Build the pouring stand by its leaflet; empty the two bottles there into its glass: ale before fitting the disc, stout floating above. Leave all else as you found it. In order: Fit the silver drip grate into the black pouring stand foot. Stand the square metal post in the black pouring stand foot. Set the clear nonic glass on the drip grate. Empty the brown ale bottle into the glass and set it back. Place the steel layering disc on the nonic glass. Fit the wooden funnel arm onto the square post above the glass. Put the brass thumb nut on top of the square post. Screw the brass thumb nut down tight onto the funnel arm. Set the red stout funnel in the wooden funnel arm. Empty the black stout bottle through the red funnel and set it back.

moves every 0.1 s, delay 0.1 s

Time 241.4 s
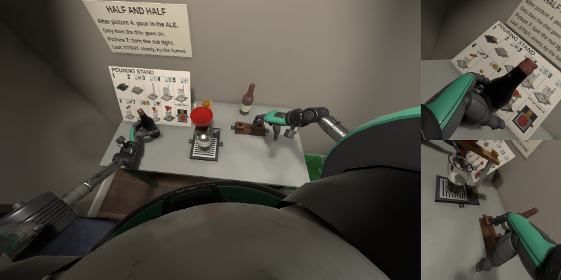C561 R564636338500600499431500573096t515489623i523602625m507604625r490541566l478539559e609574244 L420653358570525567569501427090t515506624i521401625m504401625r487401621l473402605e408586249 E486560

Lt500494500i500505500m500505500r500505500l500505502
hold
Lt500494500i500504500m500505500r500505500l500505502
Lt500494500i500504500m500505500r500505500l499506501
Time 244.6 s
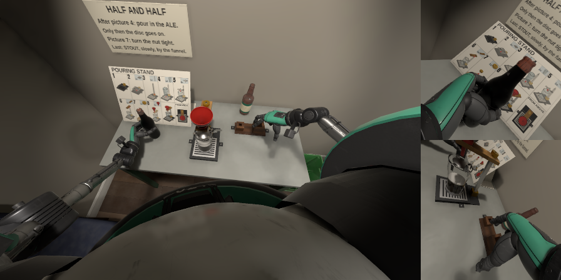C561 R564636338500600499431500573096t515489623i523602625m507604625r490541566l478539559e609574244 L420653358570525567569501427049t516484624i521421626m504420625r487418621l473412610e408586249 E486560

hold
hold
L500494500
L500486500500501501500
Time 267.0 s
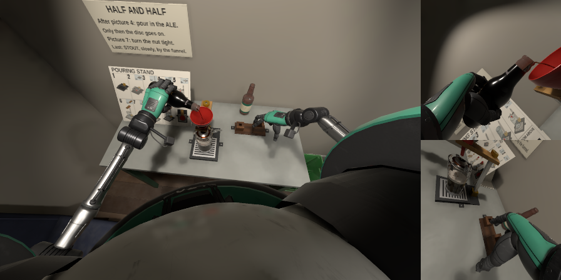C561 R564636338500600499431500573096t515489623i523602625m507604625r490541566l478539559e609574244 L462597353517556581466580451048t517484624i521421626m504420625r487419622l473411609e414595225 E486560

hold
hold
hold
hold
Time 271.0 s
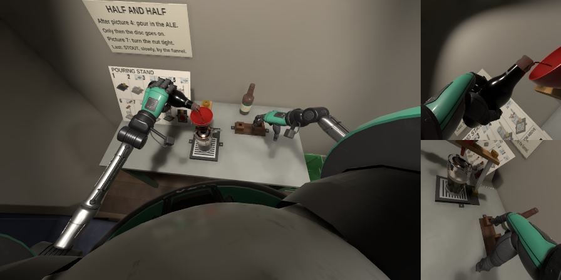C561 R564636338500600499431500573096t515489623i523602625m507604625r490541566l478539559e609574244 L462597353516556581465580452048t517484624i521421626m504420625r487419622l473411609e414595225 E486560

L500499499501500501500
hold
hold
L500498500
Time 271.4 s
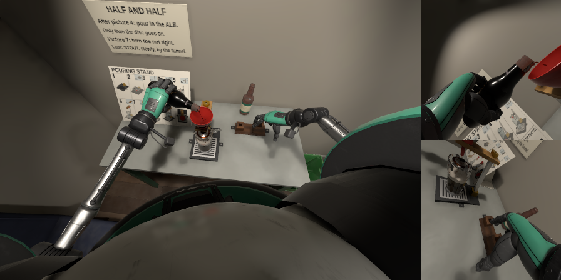C561 R564636338500600499431500573096t515489623i523602625m507604625r490541566l478539559e609574244 L462597353516555582464580453048t517484624i521421626m504420625r487419622l473411609e414595225 E486560

hold
hold
hold
hold
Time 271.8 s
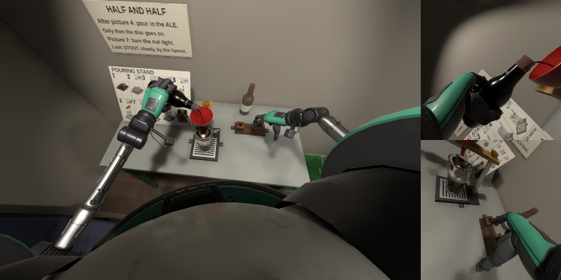C561 R564636338500600499431500573096t515489623i523602625m507604625r490541566l478539559e609574244 L462597353516555582464580453048t517484624i521421626m504420625r487419622l473411609e414595225 E486560

hold
hold
hold
hold
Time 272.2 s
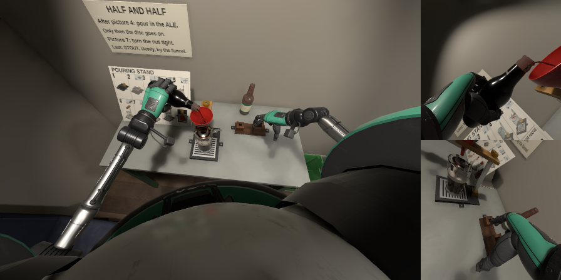C561 R564636338500600499431500573096t515489623i523602625m507604625r490541566l478539559e609574244 L462597353516555582464580453048t517484624i521421626m504420625r487419622l473411609e414595225 E486560

hold
hold
hold
hold
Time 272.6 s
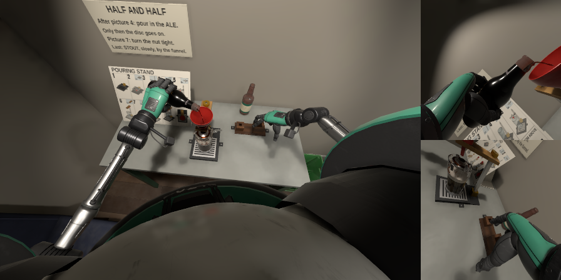C561 R564636338500600499431500573096t515489623i523602625m507604625r490541566l478539559e609574244 L462597353516555582464580453048t517484624i521421626m504420625r487419622l473411609e414595225 E486560

hold
hold
hold
hold
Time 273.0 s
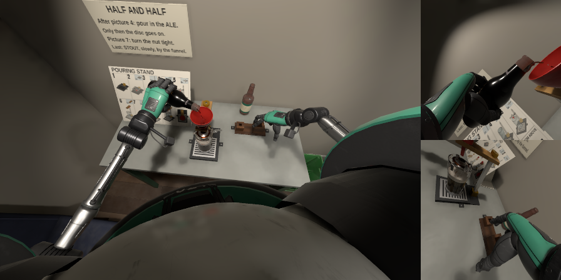C561 R564636338500600499431500573096t515489623i523602625m507604625r490541566l478539559e609574244 L462597353516555582464580453048t517484624i521421626m504420625r487419622l473411609e414595225 E486560

hold
hold
hold
hold
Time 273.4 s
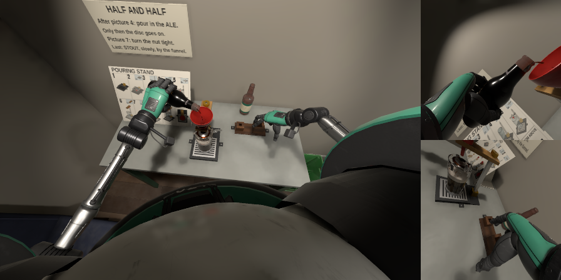C561 R564636338500600499431500573096t515489623i523602625m507604625r490541566l478539559e609574244 L462597353516555582464580453048t517484624i521421626m504420625r487419622l473411609e414595225 E486560

L500498499500500501500
hold
hold
hold
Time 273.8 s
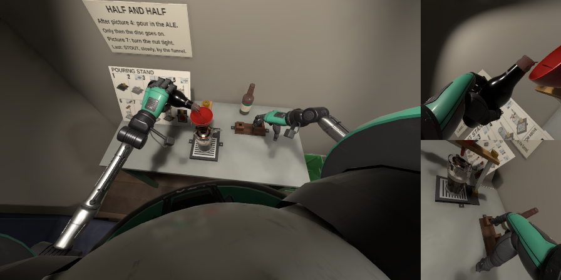C561 R564636338500600499431500573096t515489623i523602625m507604625r490541566l478539559e609574244 L462596353515555582464580452048t517484624i521421626m504420625r487419622l473411609e414595225 E486560

hold
hold
hold
hold
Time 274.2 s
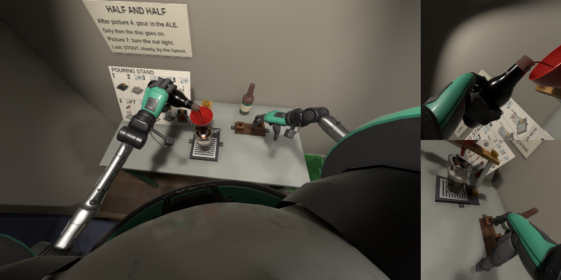C561 R564636338500600499431500573096t515489623i523602625m507604625r490541566l478539559e609574244 L462596353515555582464580453048t517484624i521421626m504420625r487419622l473411609e414595225 E486560

hold
hold
hold
hold
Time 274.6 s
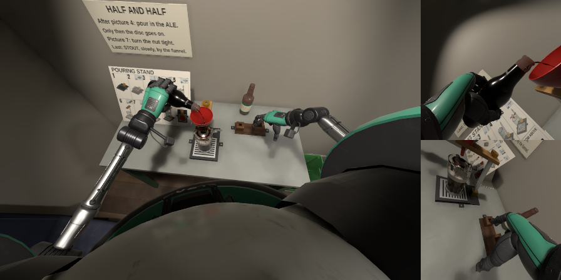C561 R564636338500600499431500573096t515489623i523602625m507604625r490541566l478539559e609574244 L462596353515555582464580453048t517484624i521421626m504420625r487419622l473411609e414595225 E486560

hold
hold
hold
L500498500501500501500
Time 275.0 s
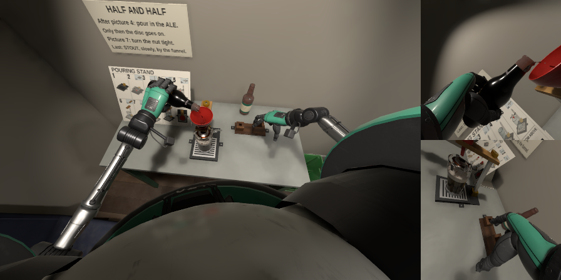C561 R564636338500600499431500573096t515489623i523602625m507604625r490541566l478539559e609574244 L462596353515555582464580453048t517484624i521421626m504420625r487419622l473411609e414595225 E486560

hold
hold
hold
hold
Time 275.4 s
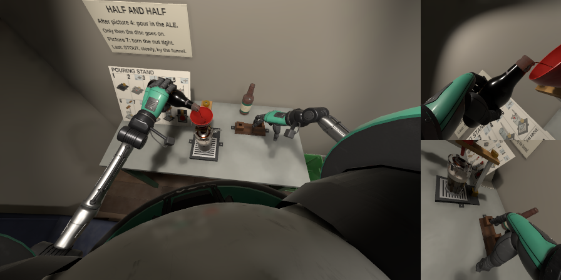C561 R564636338500600499431500573096t515489623i523602625m507604625r490541566l478539559e609574244 L462596353515555582463580453048t517484624i521421626m504420625r487419622l473411609e414595225 E486560

hold
hold
hold
hold
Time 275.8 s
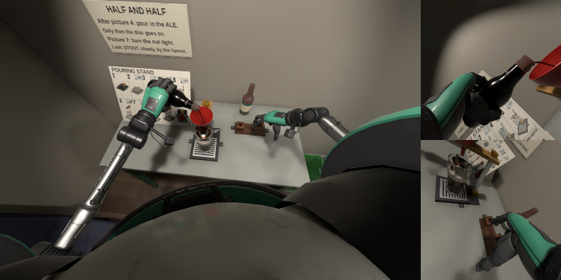C561 R564636338500600499431500573096t515489623i523602625m507604625r490541566l478539559e609574244 L462596353515555582463580453048t517484624i521421626m504420625r487419622l473411609e414595225 E486560

hold
hold
hold
hold
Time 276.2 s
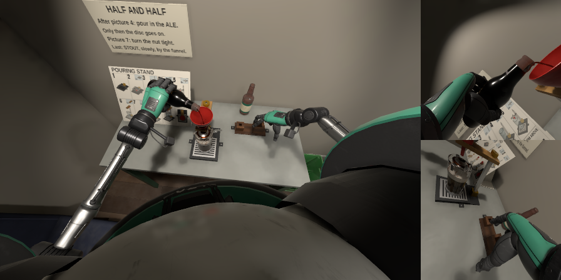C561 R564636338500600499431500573096t515489623i523602625m507604625r490541566l478539559e609574244 L462596353515555582463580453048t517484624i521421626m504420625r487419622l473411609e414595225 E486560

hold
hold
hold
hold
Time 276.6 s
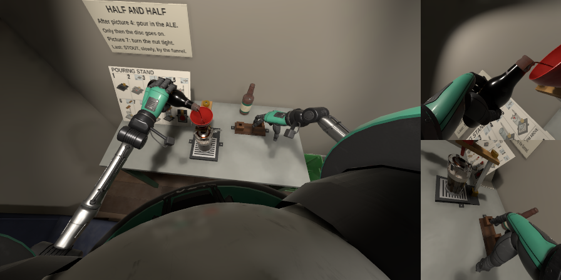C561 R564636338500600499431500573096t515489623i523602625m507604625r490541566l478539559e609574244 L462596353515555582463580453048t517484624i521421626m504420625r487419622l473411609e414595225 E486560

hold
hold
L500498499500500501500
hold
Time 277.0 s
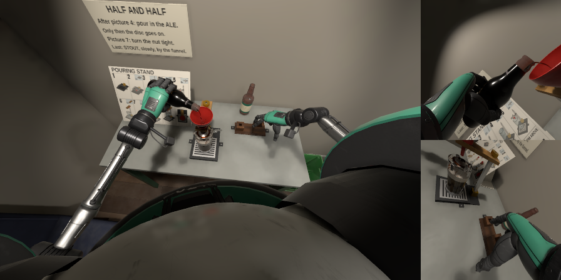C561 R564636338500600499431500573096t515489623i523602625m507604625r490541566l478539559e609574244 L462596353515555582463580453048t517484624i521421626m504420625r487419622l473411609e414595225 E486560

hold
hold
hold
hold
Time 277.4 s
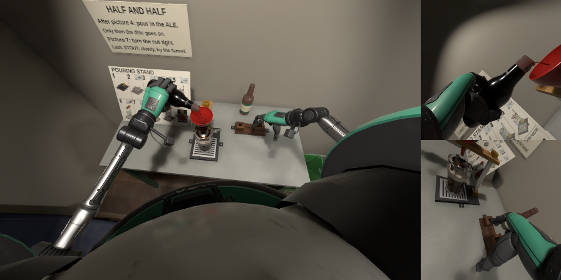C561 R564636338500600499431500573096t515489623i523602625m507604625r490541566l478539559e609574244 L462596353514555582462580453048t517484624i521421626m504420625r487419622l473411609e414595225 E486560

hold
L500499500501500500500
hold
hold
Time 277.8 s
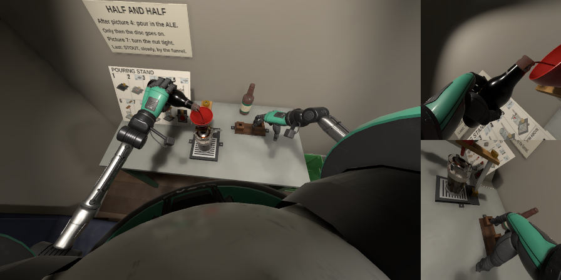C561 R564636338500600499431500573096t515489623i523602625m507604625r490541566l478539559e609574244 L462596353514555583462580454048t517484624i521421626m504420625r487419622l473411609e414595225 E486560

L500498499
L500498499500500501500
hold
hold
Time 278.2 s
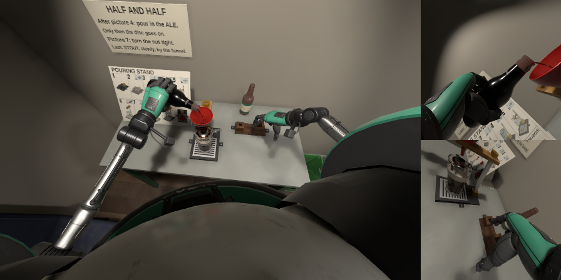C561 R564636338500600499431500573096t515489623i523602625m507604625r490541566l478539559e609574244 L462596353514554583462580454048t517484624i521421626m504420625r487419622l473411609e414595225 E486560

hold
hold
hold
hold
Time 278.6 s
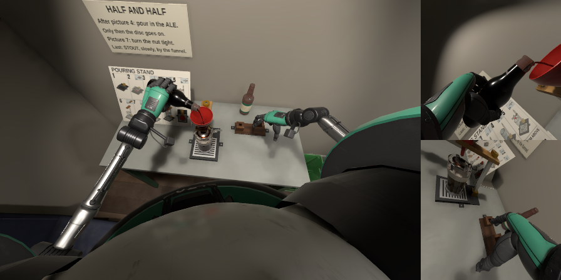C561 R564636338500600499431500573096t515489623i523602625m507604625r490541566l478539559e609574244 L462596353514554583462580454048t517484624i521421626m504420625r487419622l473411609e414595225 E486560

hold
hold
hold
hold
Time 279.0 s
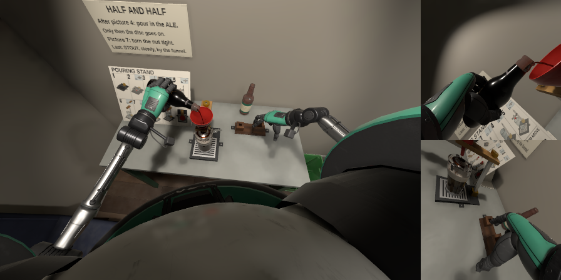C561 R564636338500600499431500573096t515489623i523602625m507604625r490541566l478539559e609574244 L462596353514554583462580454048t517484624i521421626m504420625r487419622l473411609e414595225 E486560

hold
hold
hold
L500498500500500501500
